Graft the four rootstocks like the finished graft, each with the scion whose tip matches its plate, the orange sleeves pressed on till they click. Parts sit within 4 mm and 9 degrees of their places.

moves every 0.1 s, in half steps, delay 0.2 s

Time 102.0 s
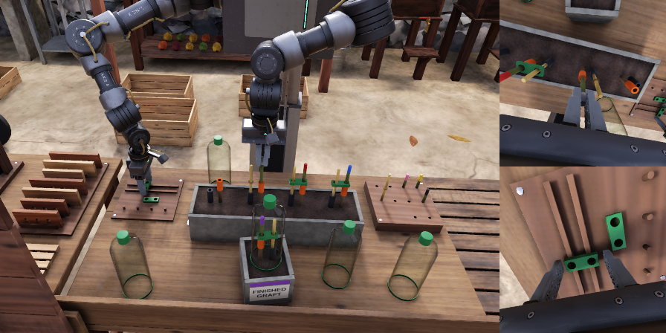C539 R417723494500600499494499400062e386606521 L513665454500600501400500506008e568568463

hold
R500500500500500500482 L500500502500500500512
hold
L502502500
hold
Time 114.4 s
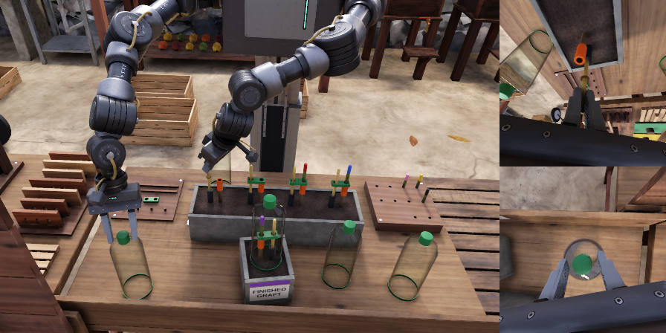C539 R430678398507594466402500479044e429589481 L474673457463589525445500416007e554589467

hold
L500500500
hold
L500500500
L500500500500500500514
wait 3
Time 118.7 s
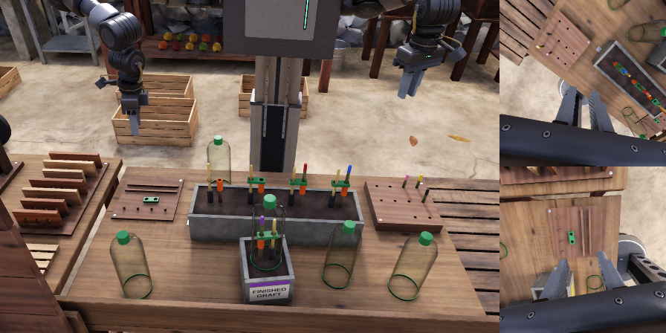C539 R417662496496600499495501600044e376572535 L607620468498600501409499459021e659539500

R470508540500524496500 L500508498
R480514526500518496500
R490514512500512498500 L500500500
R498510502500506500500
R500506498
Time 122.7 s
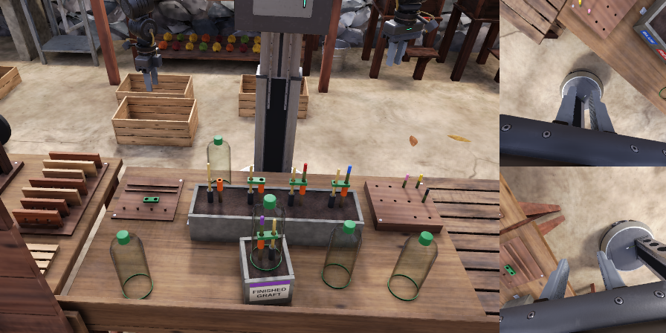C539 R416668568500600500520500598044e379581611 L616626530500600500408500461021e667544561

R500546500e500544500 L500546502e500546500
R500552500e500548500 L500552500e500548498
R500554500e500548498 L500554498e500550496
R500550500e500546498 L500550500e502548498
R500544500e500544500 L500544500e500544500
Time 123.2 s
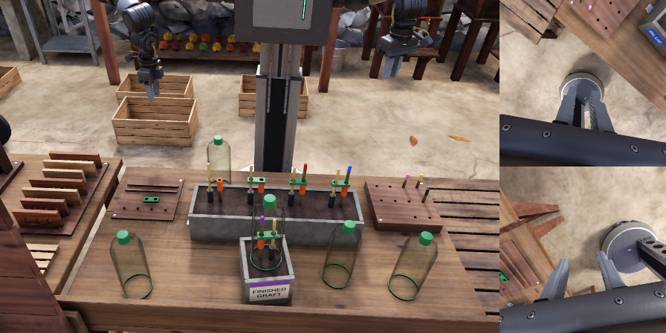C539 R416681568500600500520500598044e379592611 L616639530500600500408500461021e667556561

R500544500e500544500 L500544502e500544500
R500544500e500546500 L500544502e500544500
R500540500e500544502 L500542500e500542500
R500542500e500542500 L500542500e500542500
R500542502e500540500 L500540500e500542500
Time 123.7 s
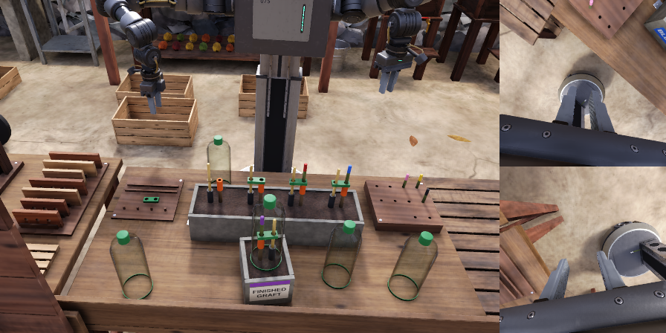C539 R416693568500600500520500598044e379604611 L616651530500600500408500461021e667568561

R500542500e500542500 L500542500e500544500
R500540500e500544500 L500542500e500542502
R500544500e500546500 L500544500e500544500
R500544500e500544500 L500542500e500544500
R500544500e500544500 L500544500e500544500
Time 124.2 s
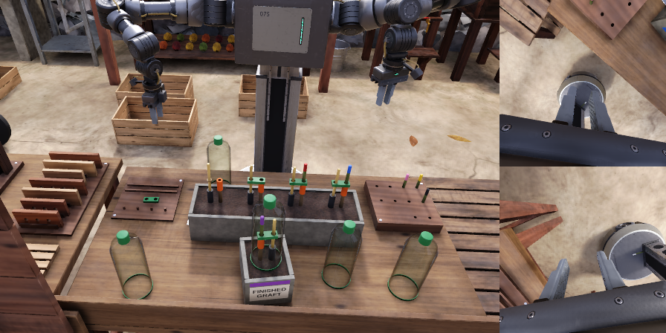C539 R416704568500600500520500598044e379616611 L616662530500600500408500461021e667579561

R500542500e500544500 L500544500e500544500
R500544500e500544500 L502546502e500546500
R500544500e500544500 L500542500e500544500
R500544500e500544500 L500544500e500544500
R500542500e500544500 L500542500e500542500
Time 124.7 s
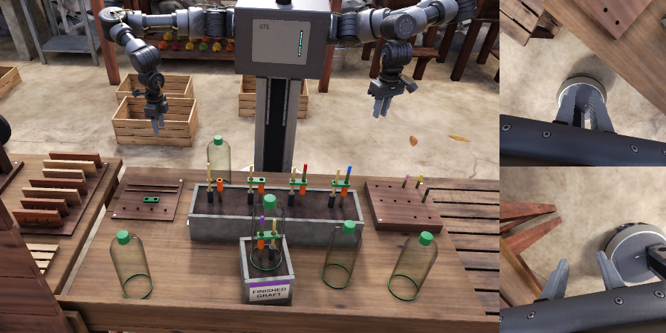C539 R416716568500600500520500598044e379627611 L616674530500600500408500461021e667591561

R500540500e500542500 L500540500e500540500
R500542502e500540500 L500542500e500540500
R500540502e500540500 L500542500e500542500
R500542500e500542500 L500542502e500544500
R500542500e500544500 L500542500e500542500
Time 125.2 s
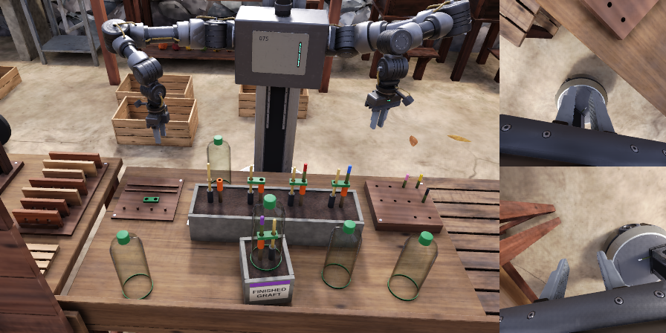C539 R416727569500600500520500598044e379638611 L616685530500600500408500461021e667602561

R500542500e500542500 L500542500e500542500
R500540500e500542500 L500540500e500542500
R500540500e500540500 L500538500e500540502
R500544500e500544500 L500544500e500544500
R502542500e500544500 L500542500e500544500
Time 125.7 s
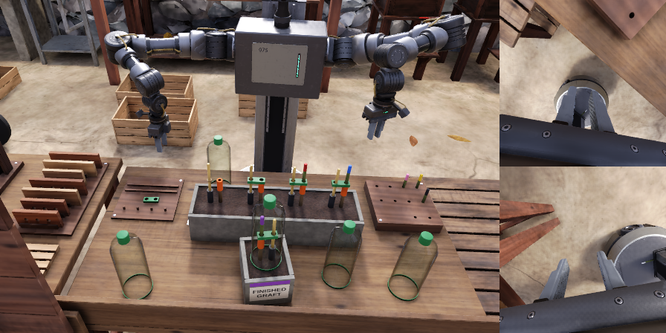C539 R416738568500600500520500598044e379649611 L616696530500600500408500461021e667613561

R500544500e500544500 L500544500e500544500
R500544500e500544500 L502544500e500544500
R500542500e500542500 L500542500e500542500
R500538500e500540502 L500538500e500540502
R500532500e500540502 L500532502e500538504
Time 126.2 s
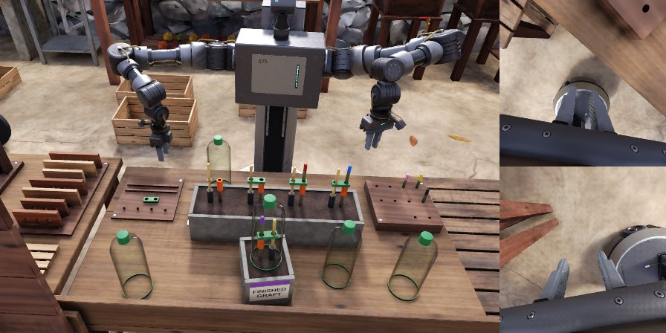C539 R416750568500600500520500598044e379661611 L616708530500600500408500461021e667625561

R500526500e500534502 L500526502e500532504
R500520502e500524502 L500520500e500522502
R500512502e500512502 L500512500
hold
hold
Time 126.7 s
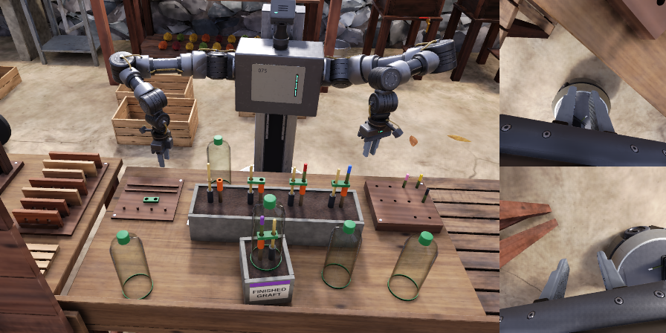C539 R416756569500600500520500598044e379668611 L616714530500600500408500461021e667632562

hold
hold
R504510504502502502479
R510522512504506502500
R522542524506512504500
R532558534508520506500
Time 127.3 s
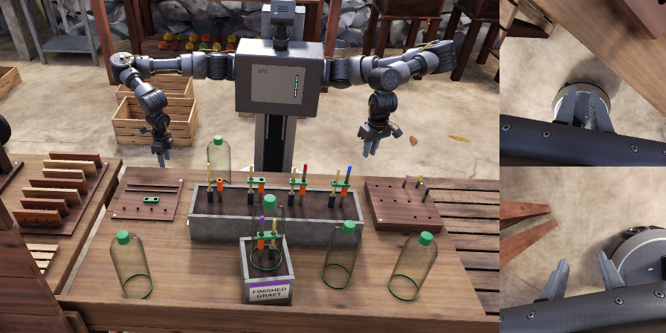C539 R417757569499600501521499598035e379669610 L616714530500600500408500461021e667632562

R546570542512524508500
R554576546514526510500
R562578549514526510500
R566574551514528510500
R570570551514528510500
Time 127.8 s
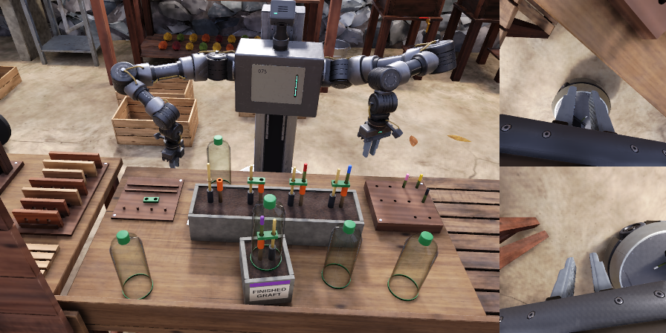C539 R427774579493599511540493592023e386677590 L616714530500600500408500461021e667632562

R572568549514528510500e571572407
R574566547514528510500e577576417
R574564547512528510500e579578431
R576564547512526508500e584580443
R578562547514526508500e584582457
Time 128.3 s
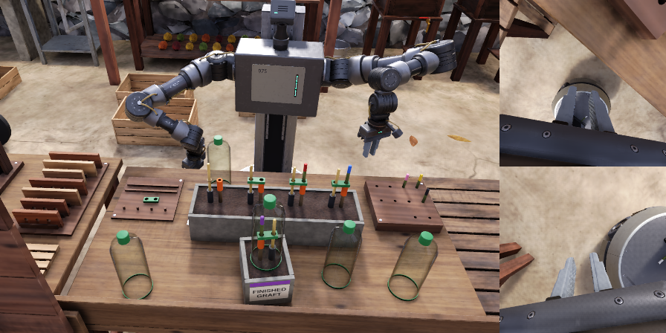C539 R446793592488596526562487577023e405697567 L616714530500600500408500461021e667632561

R580560547514528510500
R582558547514528510500
R582556545514528510500
R584556545514528508500 L500500500
R584554545512526508500
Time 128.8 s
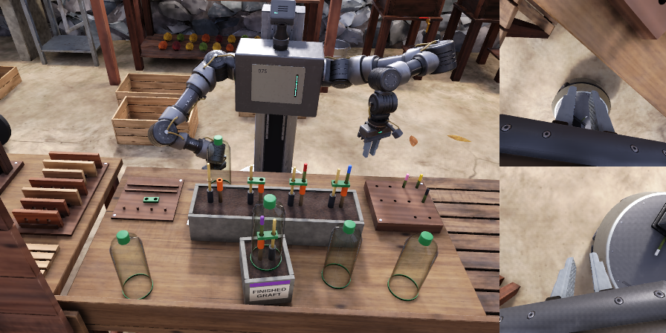C539 R467809605488591540580485558023e427719560 L616714530500600500408500461021e667632561

R584554547512526510500
R588554547514528510500e576564517
R588554545514528510500e572562525
R586552543512526508500e562568545
R588550545512526508500e560566553
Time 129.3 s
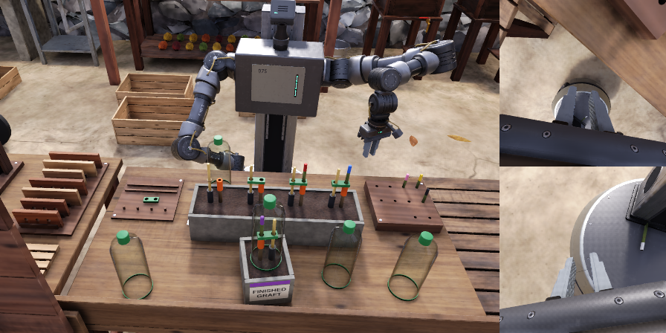C539 R489824617491584554593488534023e447737564 L616714530500600500408500461021e667632561

R588550547514528510500e568558549
R588548545514528510500e572548543
R586546543512526510500e566546553
R578542541510524508500e559544559
R566536537508520506500
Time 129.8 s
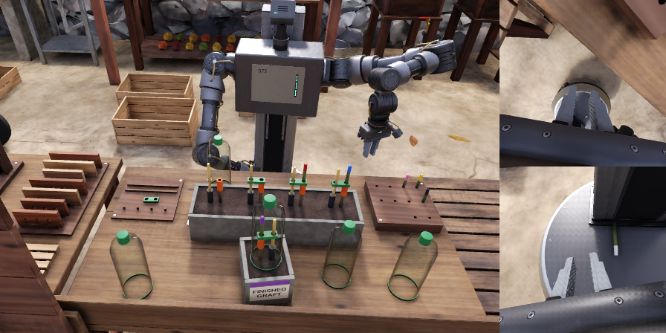C539 R512837629499576565599494509023e465752577 L616714530500600500408500461021e667632562

R552528528506516504500
R536518518504512504500
R522512512504508502500
hold
hold
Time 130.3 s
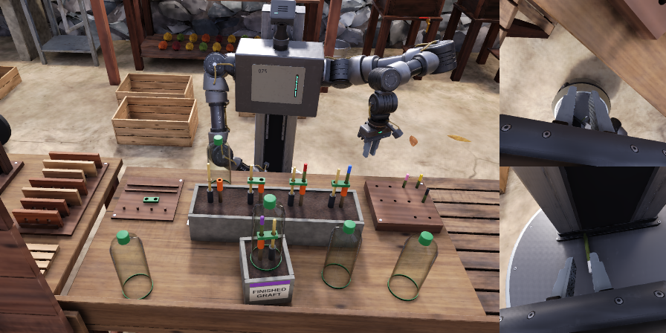C539 R526844637505571570600500493023e476758586 L616714530500600500408500461021e667632561

R500500500
hold
hold
R500508502
R500518504
R500528506e516510526
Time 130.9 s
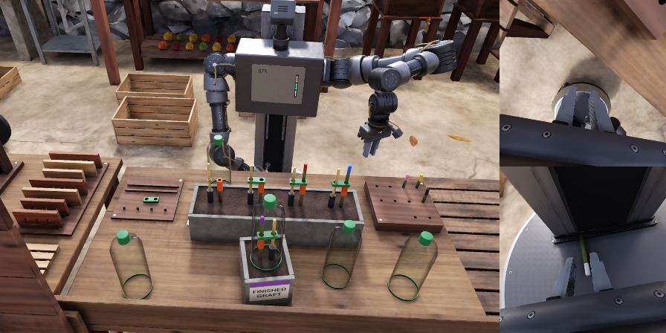C539 R527845637506571571600500492023e476758587 L616714530500600500408500461021e667632561

R500536506
R500534506
R500528504498500502500
R500522502
R500518500
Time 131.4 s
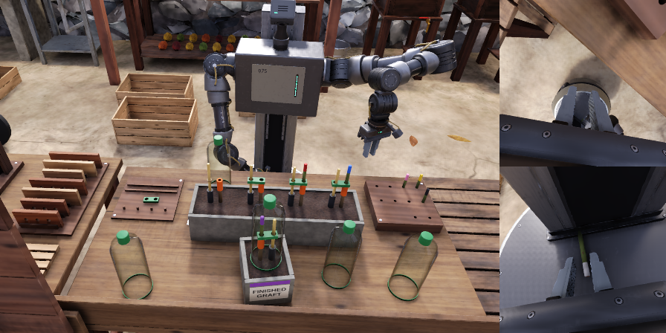C539 R527853639506570571600500492023e482760592 L616714530500600500408500461021e667632561

R500512500
R500508500
hold
hold
hold
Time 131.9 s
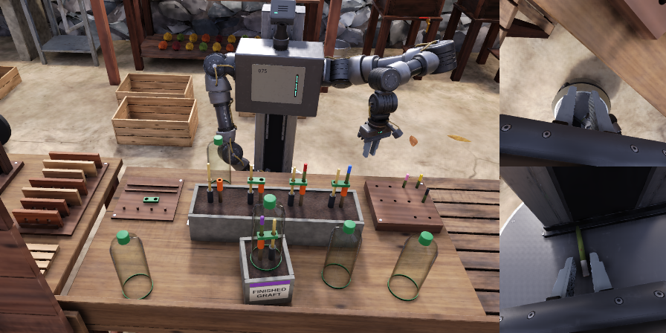C539 R527856639505571570600500492023e485760594 L616714530500600500408500461021e667632561

R500500500500500500497
hold
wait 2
R500500500500500500497
hold
R500500500500500500497
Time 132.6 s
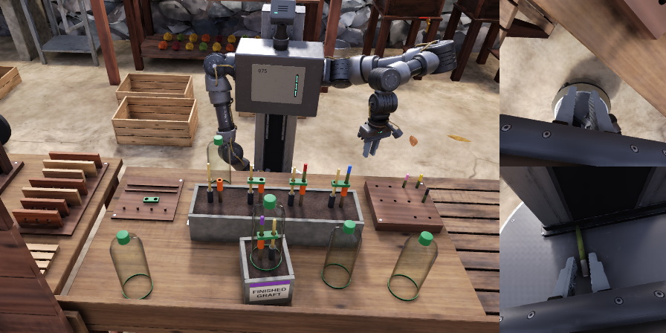C539 R527856639505571570600500492017e485760594 L616714530500600500408500461021e667632561

hold
R500500500500500500497
hold
R500500502500500500497
hold
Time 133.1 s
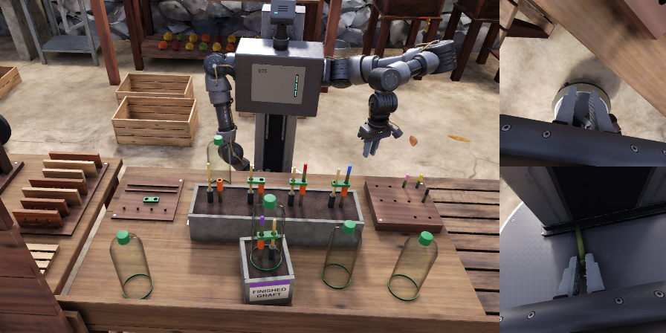C539 R527857639505571570600500492011e485760594 L616714530500600500408500461021e667632561

hold
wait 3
R500496498
R498490496
R498488496
R500488496
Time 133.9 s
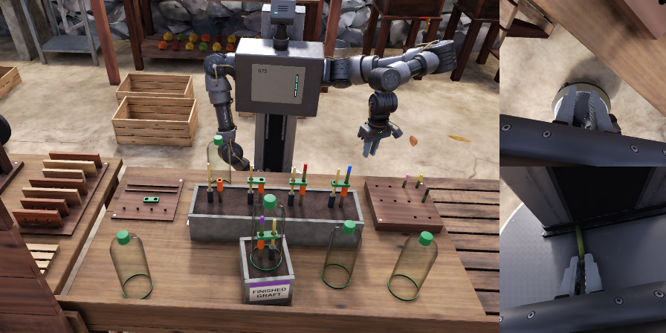C539 R527856639505571570600500492008e484760593 L616714530500600500408500461021e667632561

R500488496
R500492498
R500496498
hold
hold
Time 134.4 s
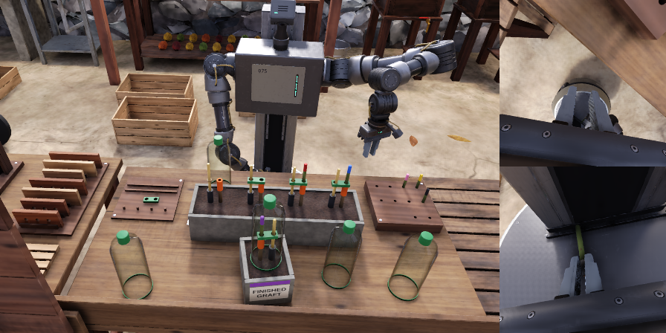C539 R527853638505571570600500492008e482760592 L616714530500600500408500461021e667632561

hold
R498492496498498498500
R496482488494496494500
R492466472486490490500
R488454458480486488500
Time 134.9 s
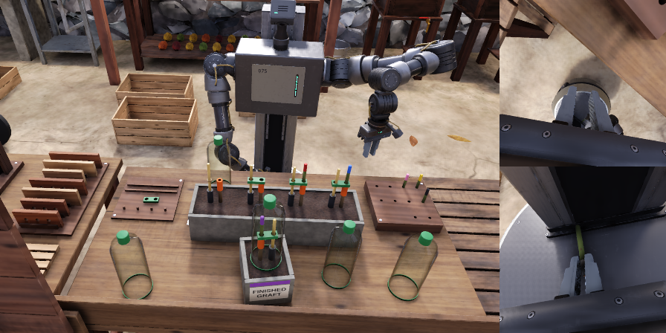C539 R527851637505572569600498494008e479759591 L616714530500600500408500461021e667632561

R484448444478482484500
R483446438476480482500
R483446436476480482500e450464448
R483446432476480484500
R483450432476480484500
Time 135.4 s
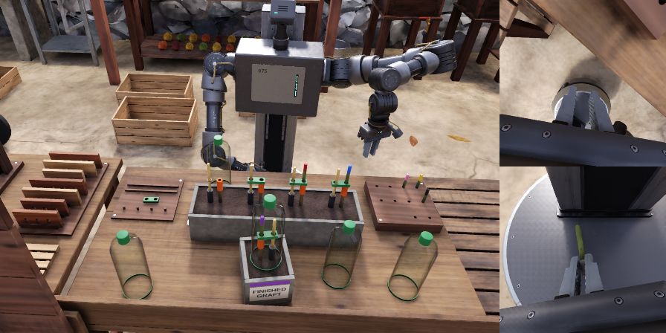C539 R523838622507584554598484511008e464753579 L616714530500600500408500461021e667632561

R483450430476480482500
R483450432476482482500
R483448432476482484500
R485448432476480484500e458454462
R487446432474480482500e456452466
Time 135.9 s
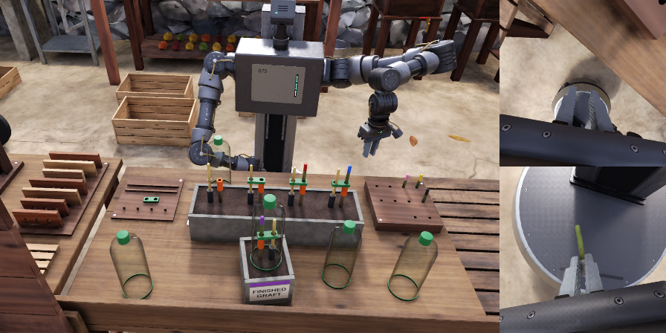C539 R518824604513593535591474533008e452742568 L616714530500600500408500461021e667632561

R487444434474480482500
R485442434474480482500
R487444436476480484500
R487442434476482484500
R489438438476482482500
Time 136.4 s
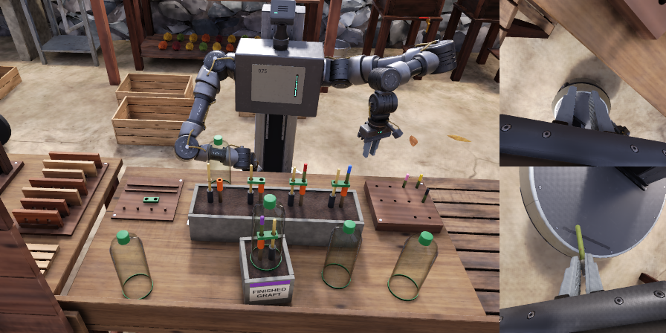C539 R515809586524596517578471555008e439730561 L616714530500600500408500461021e667632561

R491436440474480482500
R491436442474480484500
R491432442474480482500e446450504
R492430444476480482500
R494428446476480482500
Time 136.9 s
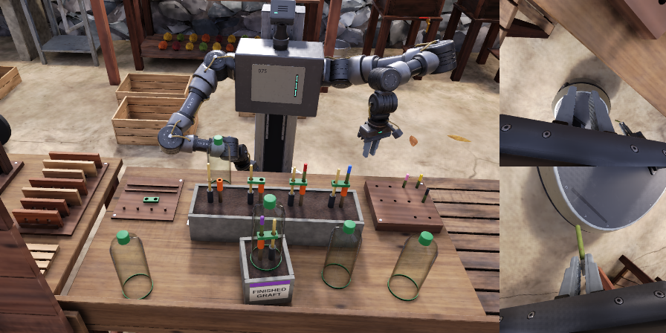C539 R512792570538593500562474574008e425718560 L616714530500600500408500461021e667632561

R494426450474480482500
R494426454474482482500
R496424456474482482500
R498422456476480482500
R498420460476480482500
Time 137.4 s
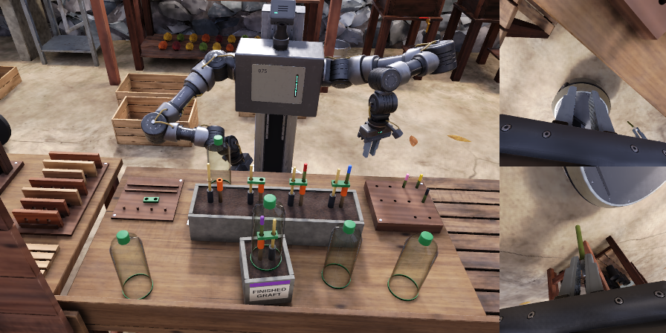C539 R511773557553584488544485589008e412707565 L616714530500600500408500461021e667632561

R498424466476482484500
R500434472480486486500
R502444478484488488500
R500462486488490492500
R500478492492494494500
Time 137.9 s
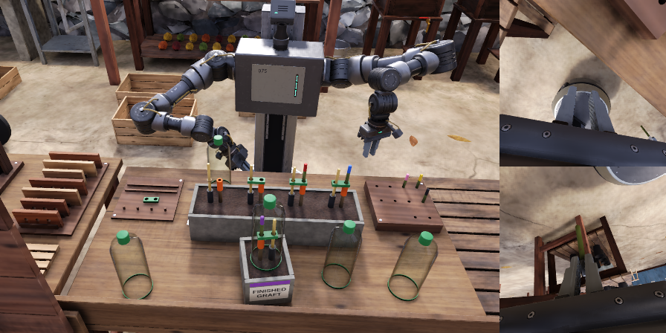C539 R511754549566573482528498596008e403700570 L616714530500600500408500461021e667632561

R500490496
R500496500
hold
hold
hold
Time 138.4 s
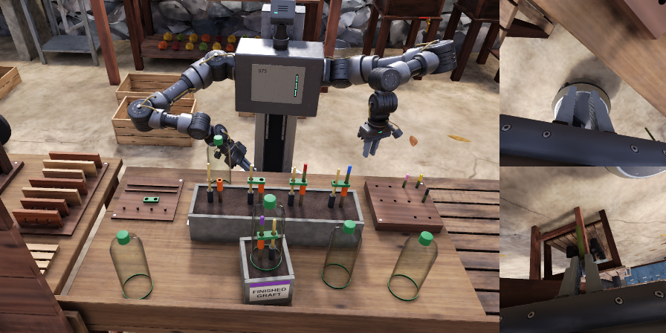C539 R511751548569570482526500597008e402699571 L616714530500600500408500461021e667632561

R500500500e500494498 L500498500
R500494500e500484496 L500494500
R500486500e500482496 L500486500e500486500
R500478500e500478498 L500478500e500478500
R500472500e500474500 L500472500e500472500
R500466500e500466500 L500466500e500466500
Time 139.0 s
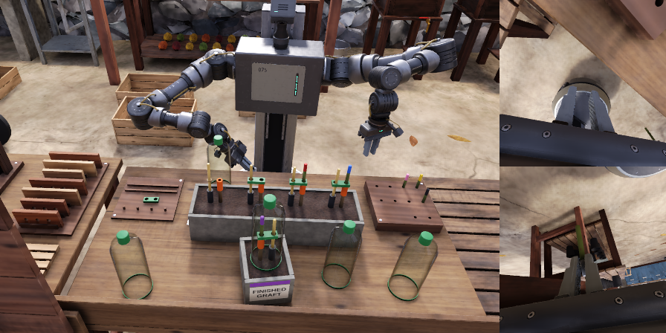C539 R511748548569570482526500597008e402695571 L616711530500600500408500461021e667629562

R500460500e500462498 L500460500e500462500
R500452500e500456498 L500452500e500458502
R500452502e500454498 L500452502e500456502
R500454502e500456498 L500456502e500456500
R500456500e500456498 L500458500e500458500
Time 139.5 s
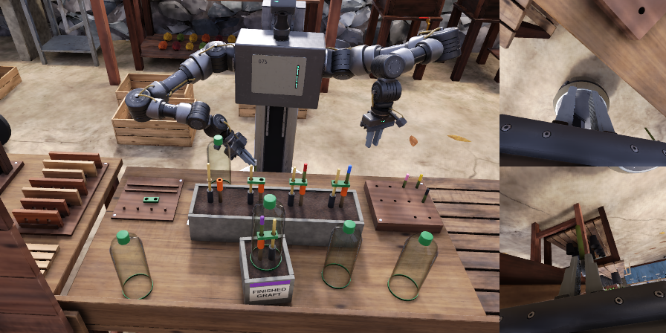C539 R511737548569570482526500597008e402685571 L616700530500600500408500461021e667619562

R500462500e500462500 L500460500e500462500
R500462500e500462500 L500462500e500462500
R500464500e500464500 L500464500e500462498
R500460500e500460500 L500460500e500460500
R500462500e500462500 L500460500e500460500
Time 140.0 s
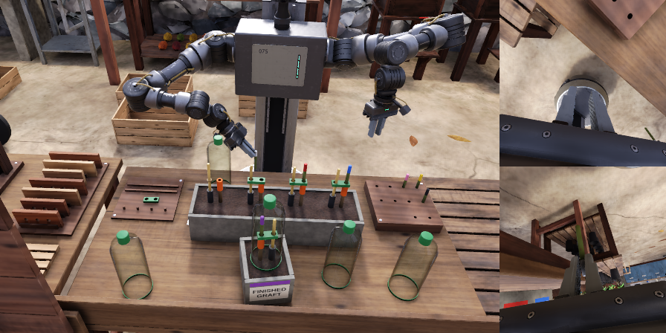C539 R511726548569570482526500597008e402674571 L616690530500600500408500461021e667608562

R500462500e500462500 L500462500e500462500
R500462500e500462500 L500462500e500462498
R500456500e500458500 L500458500e500458500
R500458500e500458500 L500458500e500458500
R500458502e500458500 L500458500e500458500
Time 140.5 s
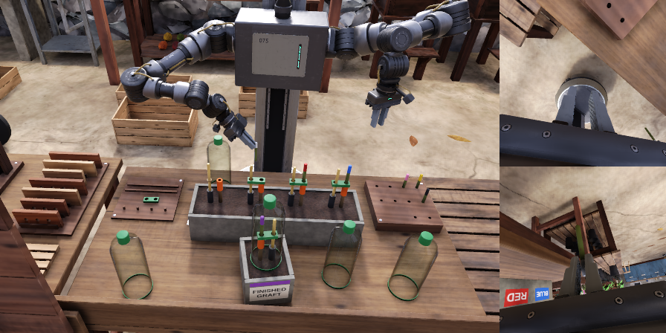C539 R511716547569570482526500597008e402663571 L616679530500600500408500461021e667598562

R500460500e500460500 L500460500e500460500
R500460500e500460500 L500460500e500460500
R500460500e500460500 L500460502e500460500
R500458500e500460500 L500458502e500460500
R500460500e500460500 L500460500e500460500
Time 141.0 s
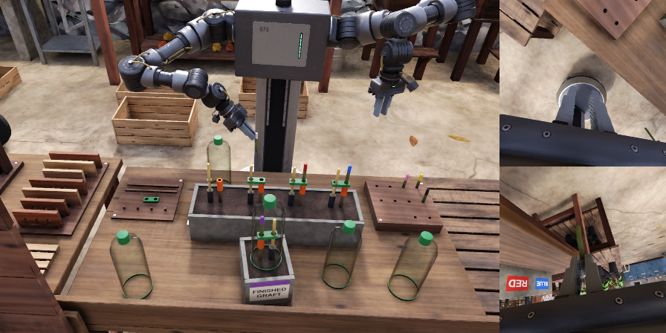C539 R511705547569570482526500597008e402653571 L616668530500600500408500461021e667587562

R500460500e500460500 L500460500e500460500
R500460500e500460500 L500460500e500460500
R500460500e500460500 L500460500e500460500
R500460502e500460500 L500460500e500460498
R500458500e500458500 L500458500e500458500
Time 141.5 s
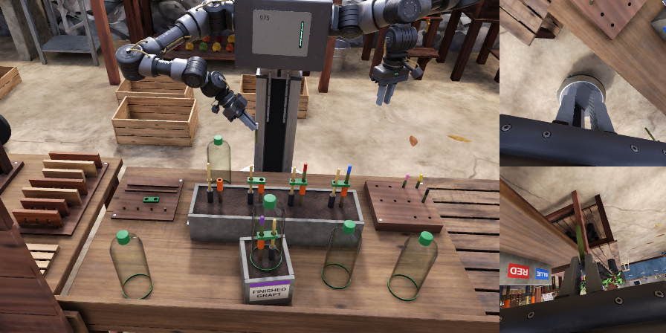C539 R511694547569570482526500597008e402642571 L616658530500600500408500461021e667576562

R500460500e500460500 L500460500e500460500
R500462500e500462500 L500462500e500460500
R500460500e500460500 L500460500e500460500
R500460500e500460500 L500460500e500460498
R500458502e500460500 L500458502e500458500
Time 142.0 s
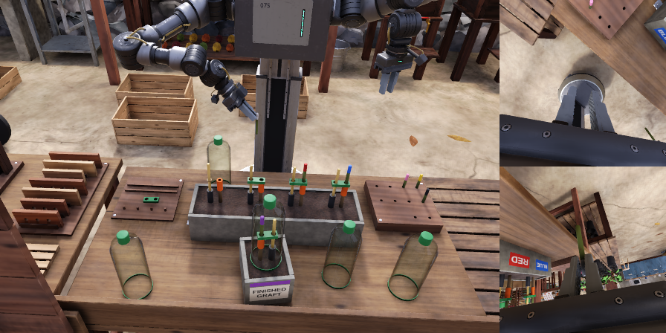C539 R511684547569570482526500597008e402631571 L616647530500600500408500461021e667565562

R500458502e500460500 L500458502e500458500
R500458500e500458500 L500456500e500458500
R500458500e500458500 L500458500e500458498
R500456500e500456500 L500458500e500456498
R500454500e500454498 L500454500e500454500
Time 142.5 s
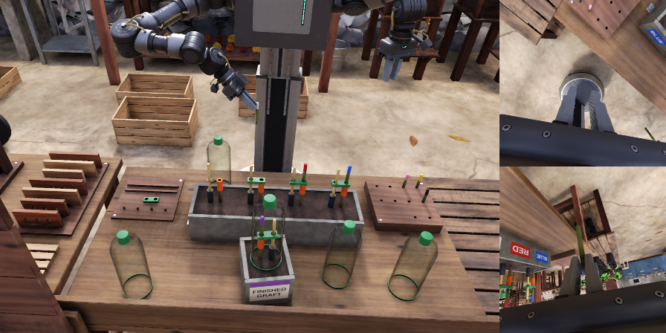C539 R511673548569570482526500597008e402620571 L616636530500600500408500461021e667555562

R500456500e500456498 L500456500e500456500
R500460500e500460500 L500460500e500458500
R500466500e500464502 L500466500e500462498
R500472500e500470502 L500472500e500466496
R500480500e500478502 L500478502e500476496
